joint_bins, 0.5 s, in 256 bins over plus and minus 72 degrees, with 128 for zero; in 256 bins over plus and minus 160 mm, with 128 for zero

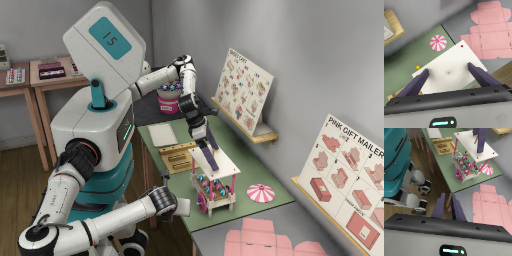R joints 119 84 -118 125 -55 63 -55, 345 -201 212, 3 65 -76, 100 -4 0, 20. L joints 109 31 -98 118 81 -84 90, 465 94 230, 43 2 -90, 4 -100 0, 126. Torso joints 373. Base. Camera 481 -1050 1054, -8 85 -52, 99 10 1

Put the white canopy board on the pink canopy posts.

128 128 128 128 128 128 128 40 128 131 128 129 128 130 120 250 128 128 128 128
